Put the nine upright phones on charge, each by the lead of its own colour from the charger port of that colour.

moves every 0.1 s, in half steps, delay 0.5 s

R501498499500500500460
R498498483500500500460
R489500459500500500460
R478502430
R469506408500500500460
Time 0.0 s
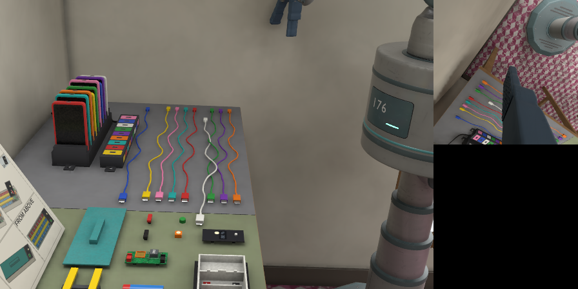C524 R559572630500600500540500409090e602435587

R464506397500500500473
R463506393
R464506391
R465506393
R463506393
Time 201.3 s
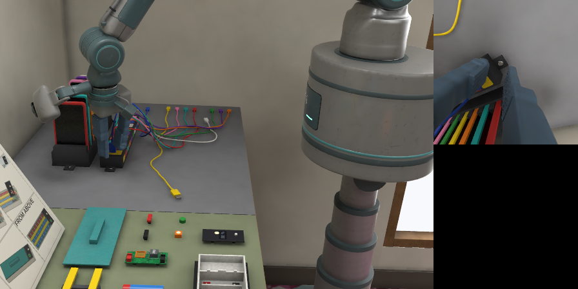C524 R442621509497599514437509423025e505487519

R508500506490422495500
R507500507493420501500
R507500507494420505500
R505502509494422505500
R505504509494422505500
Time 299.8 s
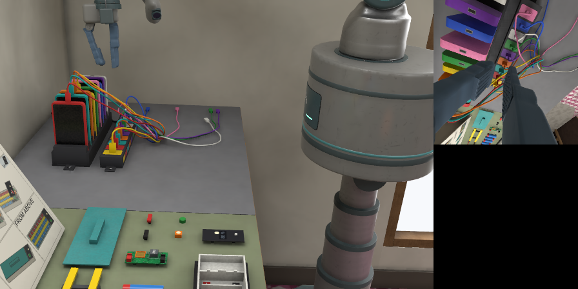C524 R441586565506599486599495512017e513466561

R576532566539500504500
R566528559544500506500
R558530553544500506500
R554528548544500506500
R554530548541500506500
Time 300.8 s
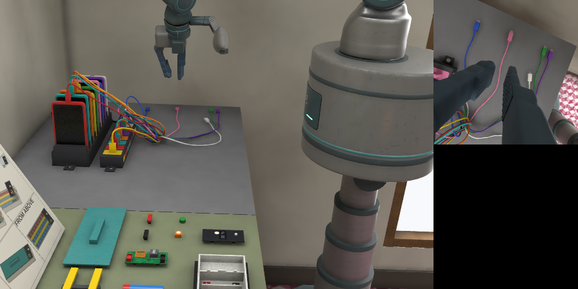C524 R479601600497590543599498510017e521457564

R556556551534500507500
R549556544524500505500
R540548534517500503500
R529534522511500503500
R514516509
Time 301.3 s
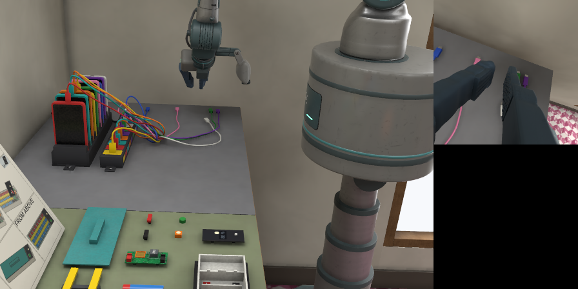C524 R493610614492569572600501509017e512469565

R504504502503500500500
R501498499
hold
R503502494
R502516482
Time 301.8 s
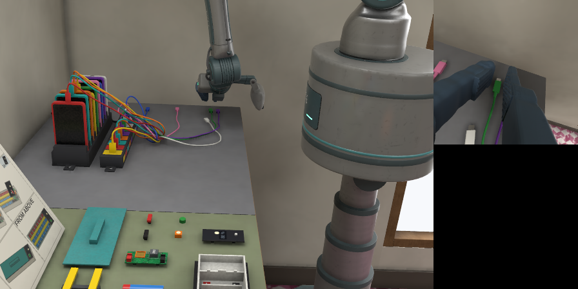C524 R503622624490556582599504510017e504490572

R504528472
R501528475
R502524487
R503518500
R508514509
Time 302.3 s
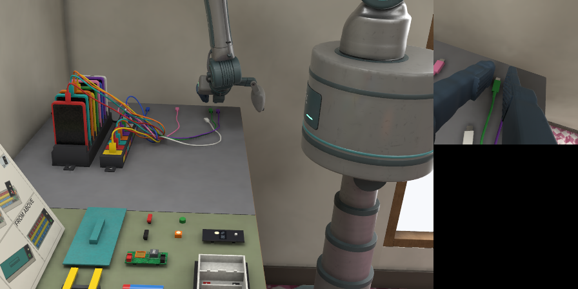C524 R503624623490556582599503510017e503494571

R509504519
R509500522
R507498516
R501496507501500499500
R497482506506500497500
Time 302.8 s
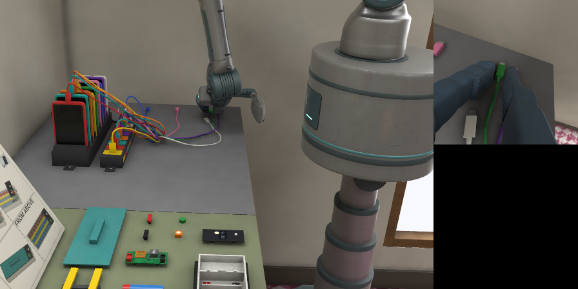C524 R503630620490556582599503510017e501500569

R494474505514500495500
R496478507529498490500
R496490507539496486500
R497498506533498488500
R497502503523498492500
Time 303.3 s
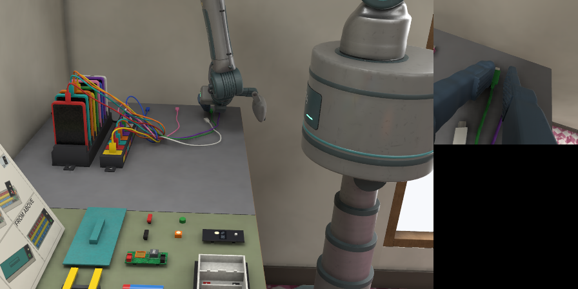C524 R504630623490555583599503510017e501500573

R501506501
R503514500
R501514499
R501514499
hold
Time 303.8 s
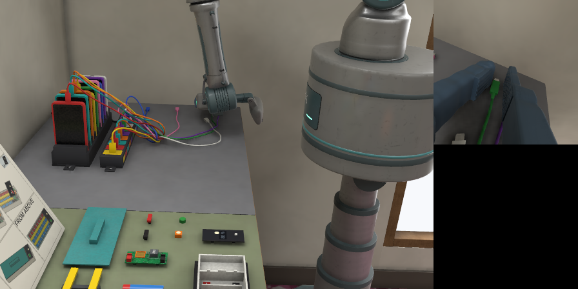C524 R502627626493534594599491511017e498511567

hold
hold
R501504499499500499483
hold
hold
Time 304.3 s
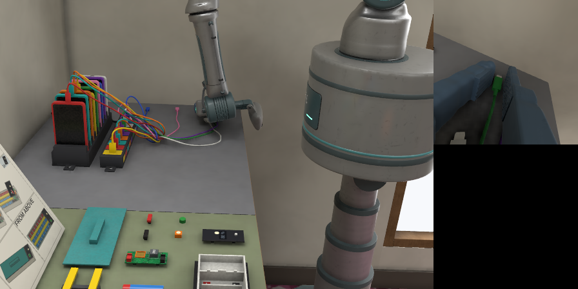C524 R502630626492532594599491511016e498515566

hold
hold
hold
hold
hold
R507474499
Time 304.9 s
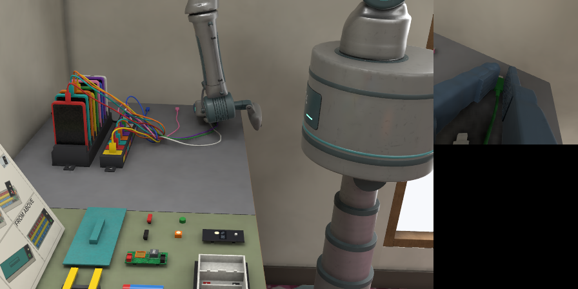C524 R502630626492532594599491511010e498516566

R506446497
R493426493496502501500
R479426484492502500500
R457430469477502496500
R439436456463502496500
R430440448455502496500
R424444445453502497500
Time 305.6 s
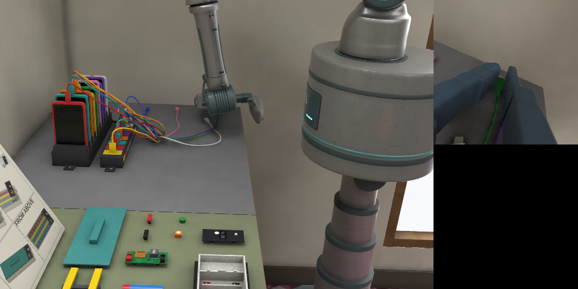C524 R502624626492533594599490511010e498510566

R423444444452502498500
R421444442452502498500
R421442442452502498500
R418442442453502497500
R420444441453502497500
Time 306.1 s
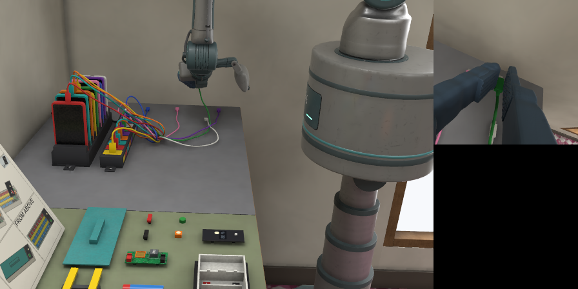C524 R487606614496560580599490512010e508474560

R420446438451502497500
R420452432449502498500
R419460425449502498500
R421470418451502497500
R422478414451502497500
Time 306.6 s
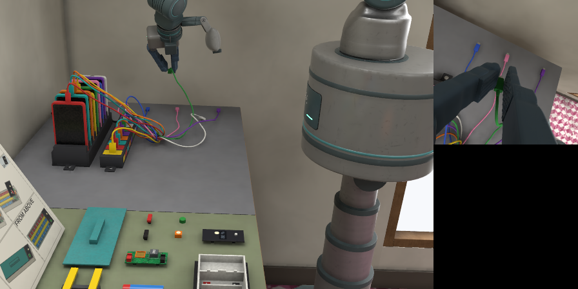C524 R467592599501587550599492514010e519457559

R427486410452502498500
R430494407453502497500
R431498406453502497500
R432502410456502497500
R434506430466502499500
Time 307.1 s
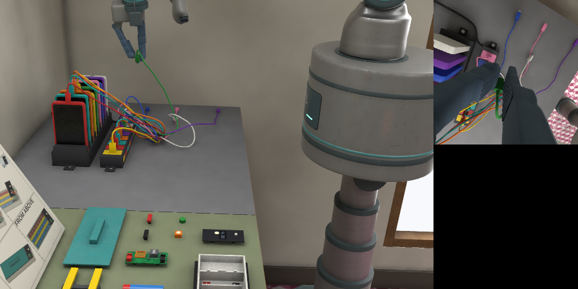C524 R447583580505599509599494515010e518460561

R439512453477502499500
R447516476487502501500
R458518490
R477510496
hold
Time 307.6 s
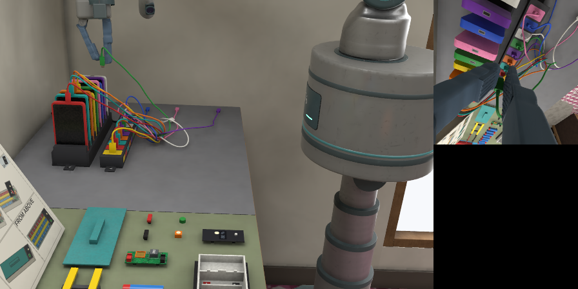C524 R430582559508597476599496515010e509472561

hold
hold
R502516493504502496500
R503534489506502492500
R505538487
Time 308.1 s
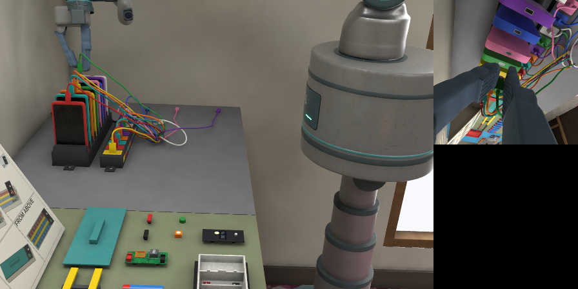C524 R419586555508595468599497515010e502489561

R503528494
R504512499
hold
R504496504503500500500
R503496509
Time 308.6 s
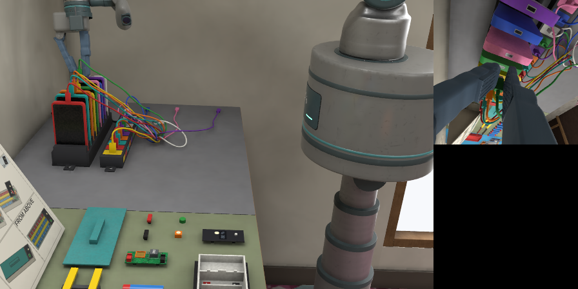C524 R419590553511595471599493514010e501492560

R501496507503500500500
R503498503
R504502499504500502500
R504506499506500500500
R504506499
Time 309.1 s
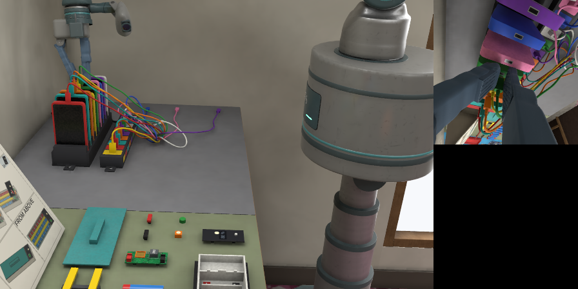C524 R420593554511595472599493514010e500495560

hold
R503504494
R503506492497500500500
hold
hold
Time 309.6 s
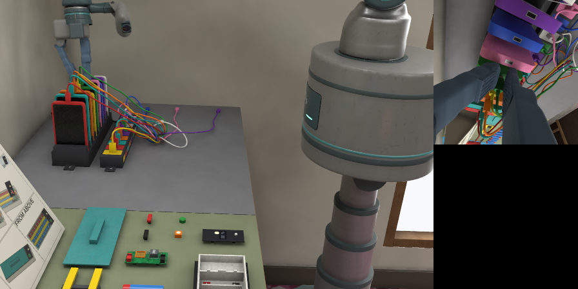C524 R420594554511596475599493514010e500495559

hold
hold
R503508497
R503514497
R504518496
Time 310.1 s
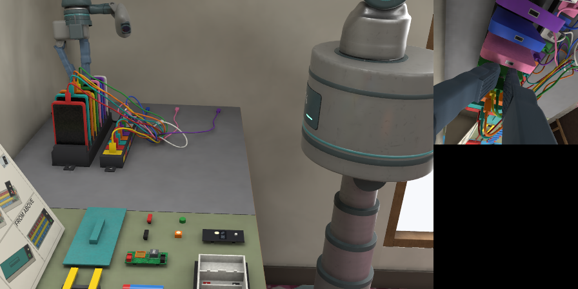C524 R419594554511596473599493514010e500495560

R504518496
R506516497
hold
R506510497
R506504497
R504502496
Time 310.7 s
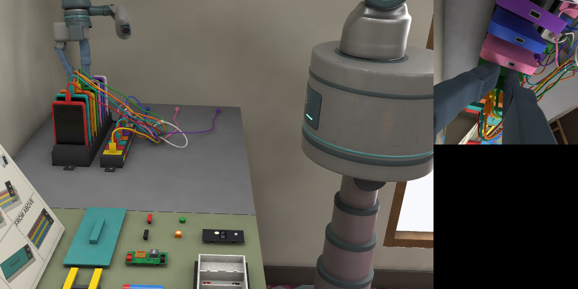C524 R419595554510596473599493514010e500496560

hold
hold
hold
hold
hold
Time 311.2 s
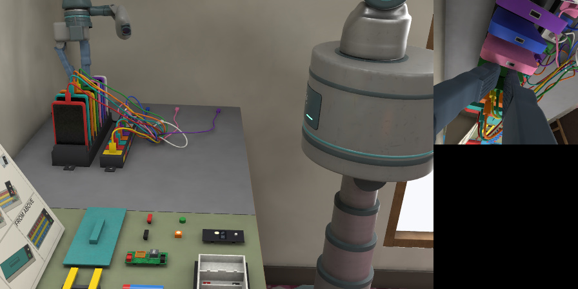C524 R419595554510596473599493514010e500496560

hold
R506502497500500500510
R506502497500500500507
hold
R503500497
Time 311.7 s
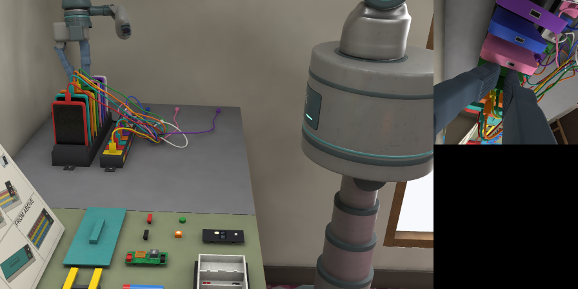C524 R419595554510596473599493514010e500496560

R503494497
R501480499
R503460500
R503438500
R515430508503502500500
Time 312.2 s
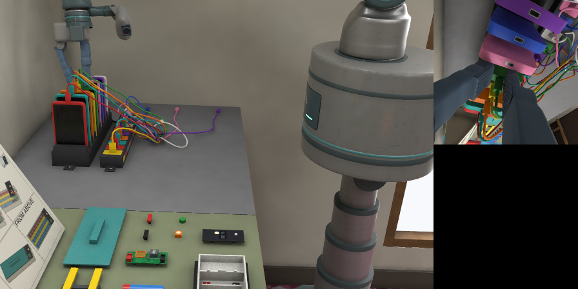C524 R420595554510596473599493514017e500495560

R532434519506504500500
R555452536507508502500
R576476552510510502500
R588496562513512502500
R591506562513512502500
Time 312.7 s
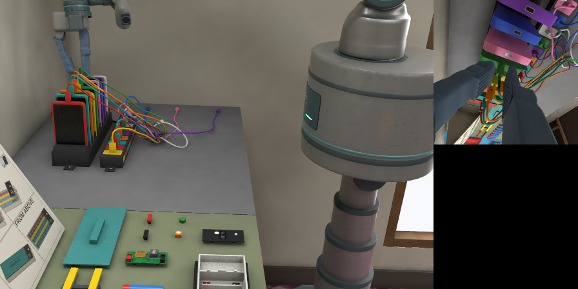C524 R420585554510596474599493513017e502488559

R588512562514514503500
R587520561516514502500
R583530557514512500500
R576542552511510500500
R566552547511508500500
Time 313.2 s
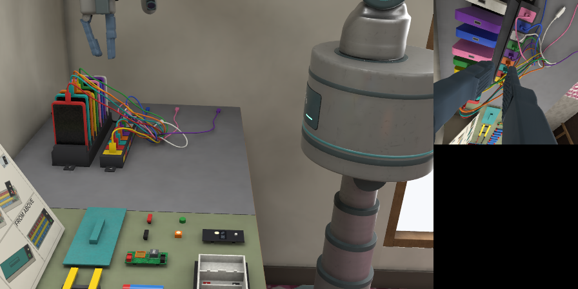C524 R436580566506598481600495505017e511470563

R561560544511510500500
R555562539511508500500
R553562536510508502500
R544552530507506502500
R535540522507506502500
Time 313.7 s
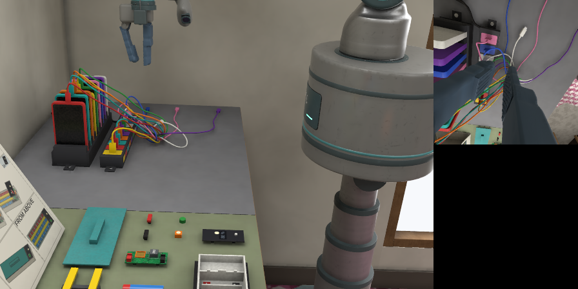C524 R456588581502600491600497493017e521458568

R521524513
R511508503
hold
hold
hold
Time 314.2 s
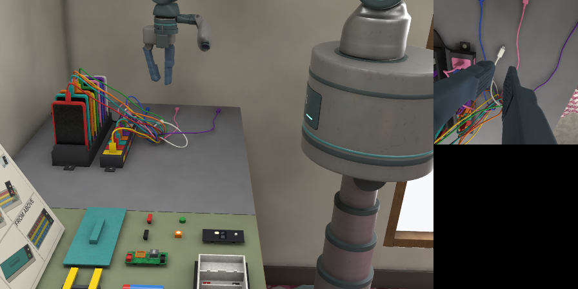C524 R469604592500600499599500485017e520461575

hold
R497524497502506487500
R495552494501512475500
R490574493501516466500
R492574494501516466500
R495566494503514468500
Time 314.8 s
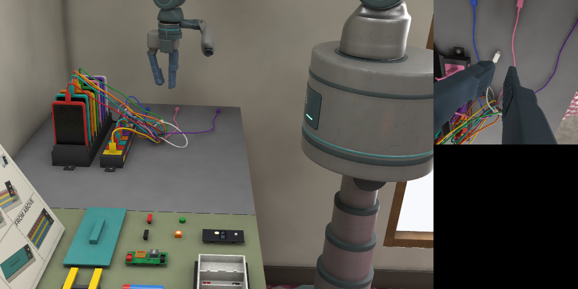C524 R470606593500600500599500485017e520462575

R496556493502512473500
R497540494501510483500
R500528497500506492500
R501520499
R501520499
